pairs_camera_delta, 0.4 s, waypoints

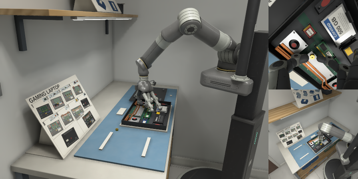R 63 108 1408, 2 96 27, 57 21 -80, 22, tips 0 -25 159, 30 126 156, 0 20 161, -30 126 156. Base. Camera 593, 2 -95 -32

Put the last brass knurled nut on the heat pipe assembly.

position x=+0 y=-10 z=-3 rotation rx=+0.1 ry=-0.8 rz=+0.0 grip=+2 thumb thumb_x=+0 thumb_y=+1 thumb_z=-1 index index_x=+0 index_y=-1 index_z=+1 middle middle_x=+0 middle_y=+2 middle_z=-1 ring ring_x=+0 ring_y=-1 ring_z=+0 | base forward=+0 left=+0 turn_left=+0.0
